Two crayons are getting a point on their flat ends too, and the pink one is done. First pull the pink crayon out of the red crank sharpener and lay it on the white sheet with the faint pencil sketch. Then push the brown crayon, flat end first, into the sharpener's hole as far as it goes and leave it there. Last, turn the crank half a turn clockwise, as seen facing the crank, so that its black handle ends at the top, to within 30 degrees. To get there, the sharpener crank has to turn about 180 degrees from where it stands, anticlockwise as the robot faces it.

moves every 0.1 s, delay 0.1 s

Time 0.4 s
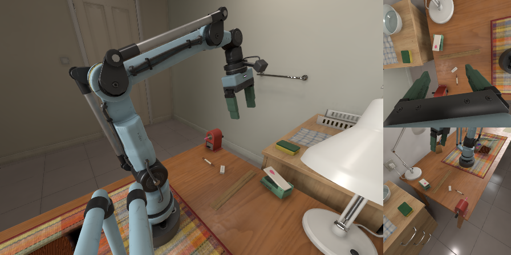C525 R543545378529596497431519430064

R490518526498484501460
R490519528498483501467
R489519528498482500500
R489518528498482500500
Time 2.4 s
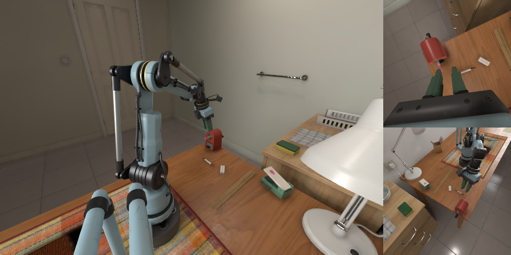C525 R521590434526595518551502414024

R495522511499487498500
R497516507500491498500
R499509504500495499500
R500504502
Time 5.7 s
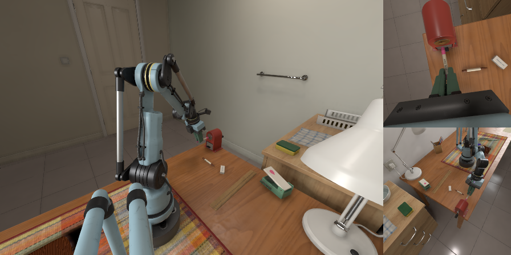C525 R511604432526594520562500421008

hold
R500501496500503500500
R500503491499507501500
R499505487499511502500
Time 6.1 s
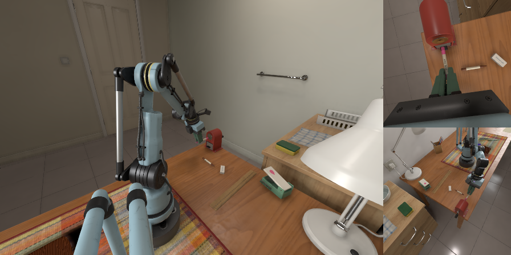C525 R511604430526595519558500418008

R498506484499514502500
R498506481499516501500
R498507480499517501500
R498507481499517501500
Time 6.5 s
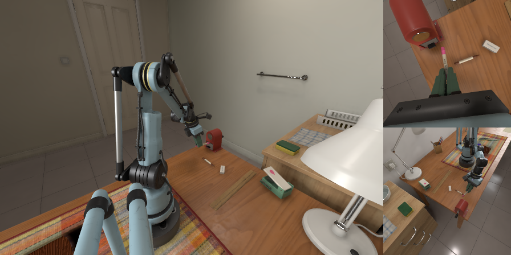C525 R510607423528595512538500407008

R498507481499516501500
R498507481500517501500
R498507480500517500500
R498507480499517500500
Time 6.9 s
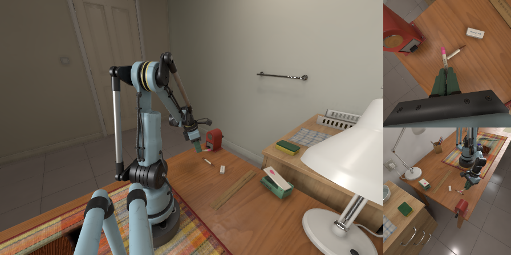C525 R509610413529596503510500401008

R498507481499517500500
R498507481499516499500
R498507481499517499500
R498506481499517499500
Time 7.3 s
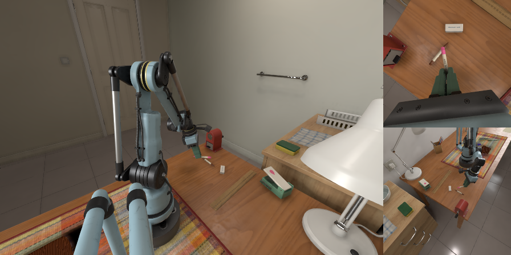C525 R508613406530595496488499401008

R498507481500516498500
R498508483500515498500
R498509486500513498500
R499511490499509499500
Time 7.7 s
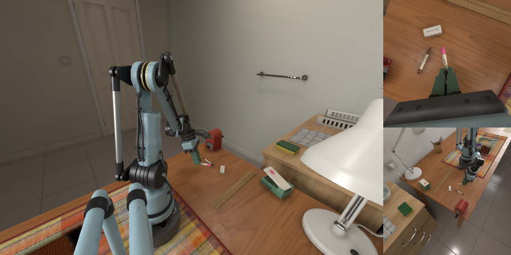C525 R508616399531595489467500406008

R499513492
R500515495500502500500
R500515498
R500509500
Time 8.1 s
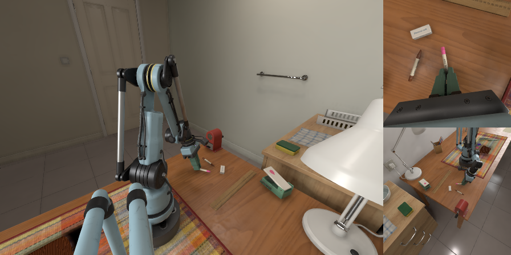C525 R507623396530594488462500407008

hold
hold
hold
R500500500500499500515
hold
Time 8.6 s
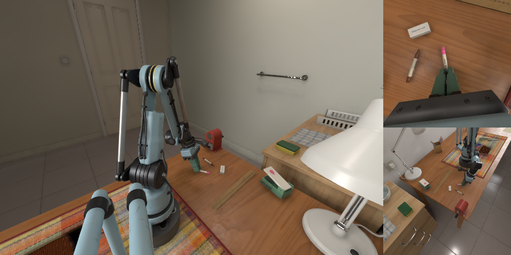C525 R507623396530595488463500407008

R500500500500500500500
hold
hold
hold
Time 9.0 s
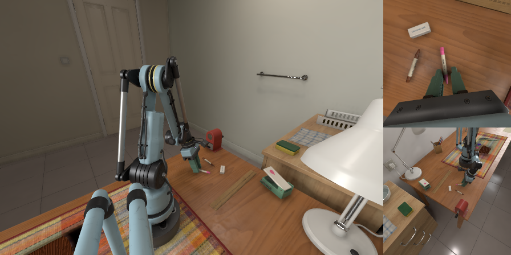C525 R507623396530595488463500407023

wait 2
R500494500501501501507
R500488501503503503500
R499484501506505505500
R499483502508508508500
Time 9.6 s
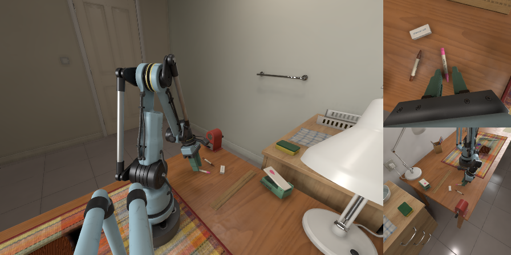C525 R507618397524597492458503409030

R503486505510509510500
R508489508510510510500
R512495510509510511500
R515500511509510511500
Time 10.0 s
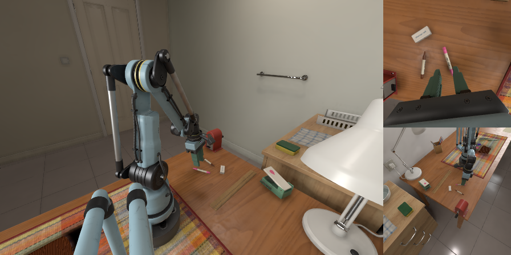C525 R510614400510599502445507417030

R516503511509510511500
R515503511508510511500
R515502512508509512500
R515502512507509512500
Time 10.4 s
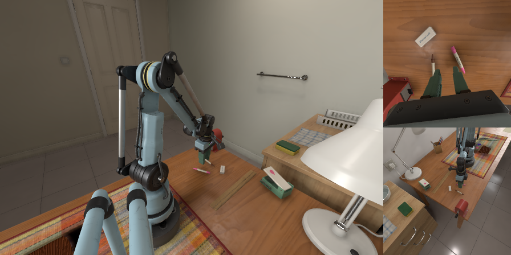C525 R517615405494599514433507426030

R514502510506509511500
R512501509505508510500
R510501507504506508500
R507501504503504506500
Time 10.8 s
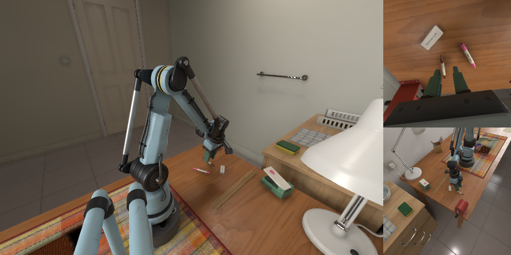C525 R522616409481595523424501435030

R503500502
hold
hold
hold
R503509498500503500493
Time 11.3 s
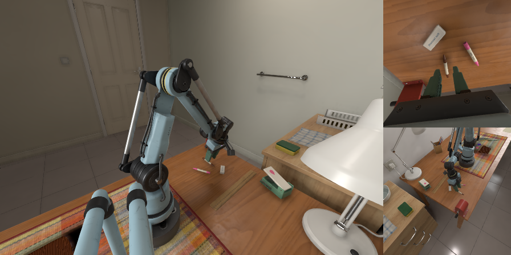C525 R523616409479595525423500436030

R505517497500505500500
R504518498
R501515499500501500500
R500509500
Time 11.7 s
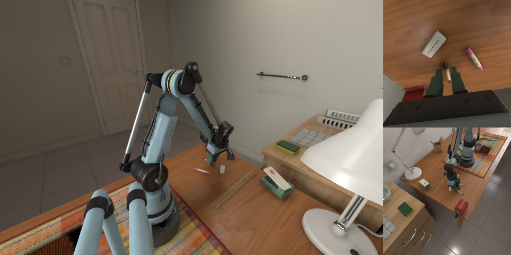C525 R524623408480595526420500440023

hold
hold
R500500500500500500477
hold
hold
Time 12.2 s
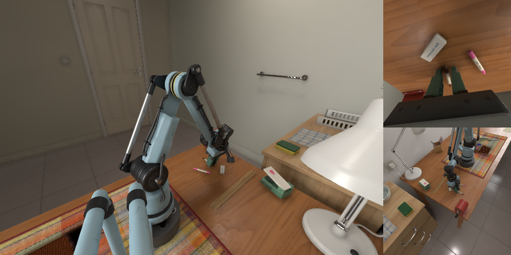C525 R524623409480595526420500440023

hold
hold
hold
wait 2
R500494500500503500500
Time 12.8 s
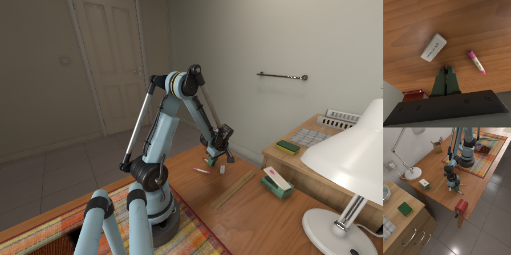C525 R524623409480595526420500440008

R501488500499506499500
R501485500499510499500
R501485501499514499500
R501485501499517498500
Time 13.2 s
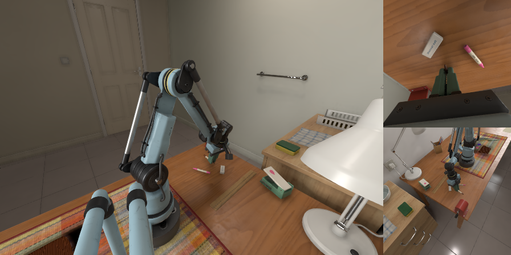C525 R525617409487595527411500455008

R500485502499517498500
R498486505500517498500
R497487507500518498500
R495490509501518499500
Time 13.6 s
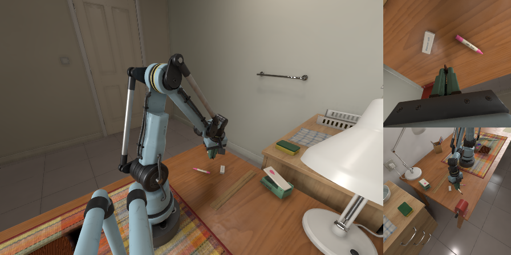C525 R524611411497596529402503480008

R494493511501517499500
R494494513502518499500
R493494513502518499500
R493495512503517499500
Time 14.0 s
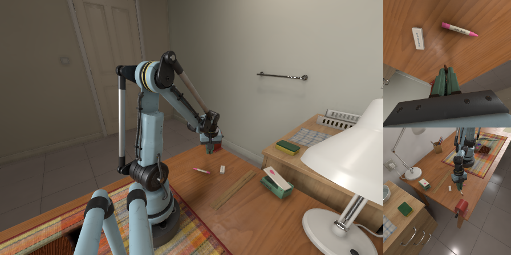C525 R522609416505595531400505503008

R493495512503517499500
R492495513503518499500
R492496513504517499500
R493496513504517499500
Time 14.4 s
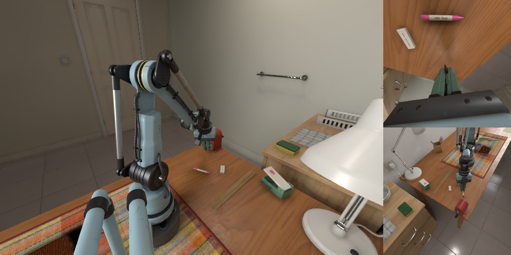C525 R518606422517593533405506531008

R493497513505517500500
R493498513505517500500
R493499514505517500500
R493499513505516500500
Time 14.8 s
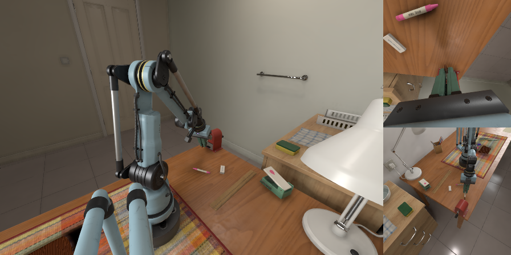C525 R515606427525591534416503554008

R493499512506515499500
R495500509505511499500
R497500506503507500500
hold
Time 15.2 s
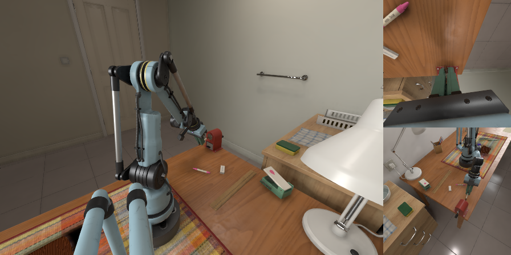C525 R513605431531588535425500566008

R500500501500501500500
hold
hold
hold
R501500501
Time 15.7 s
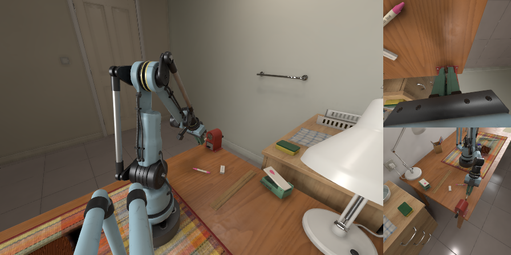C525 R513605431531588535425500566008

R503500502
R504500503
R504500503
R504500502
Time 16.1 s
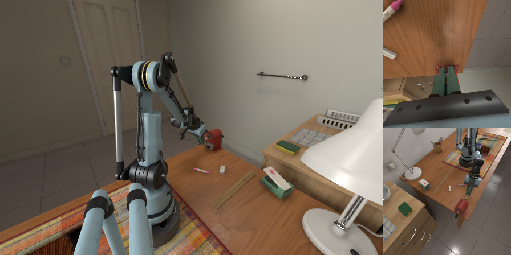C525 R515605432531588535425500566008

R503500501
R503501500
R503502499500501500500
R502501499499502501500
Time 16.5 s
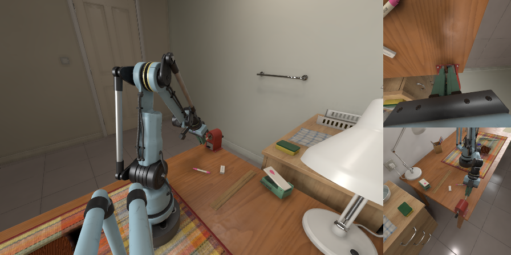C525 R516606432531588535426500567008

R501500499498503501500
R500499500497505502500
R499498501497507503500
R499498502496508504500
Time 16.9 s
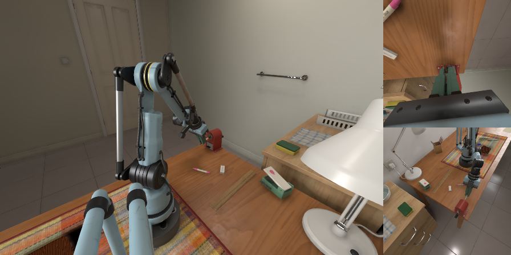C525 R515605433530591529430500572008

R499497502496507504500
R499497502496506504500
R499497503496506504500
R500497503497506504500
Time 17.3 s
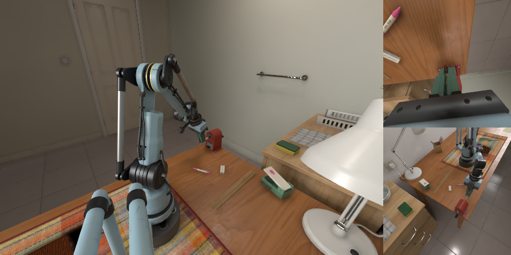C525 R515604434526594521437500577008

R501498504
R502499504
R503499505
R505499505
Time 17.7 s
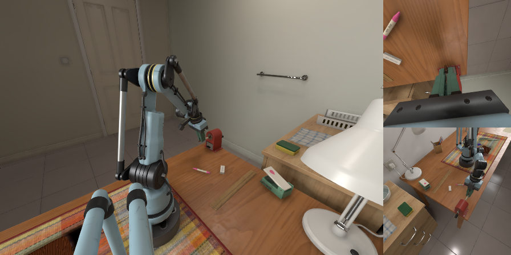C525 R515603435525595519438500579008

R507500506
R508500506
R499500500500500500500
R499500499501500499500
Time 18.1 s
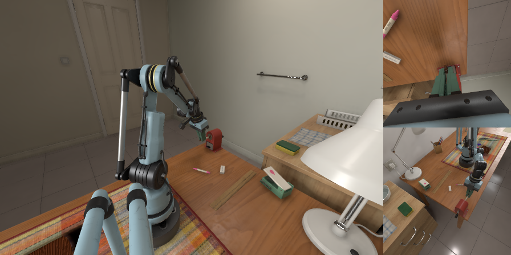C525 R515603435525595519438500579008

hold
hold
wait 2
R499500500500500499500
R501500501
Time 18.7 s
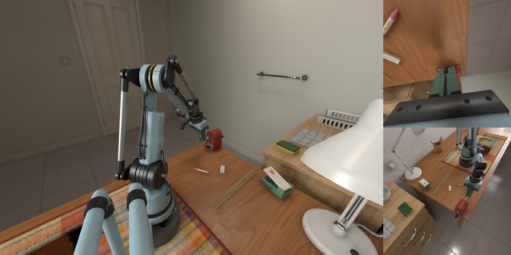C525 R515604435526595520438500579008

R502499502
R504499504
R506500505
R508500506
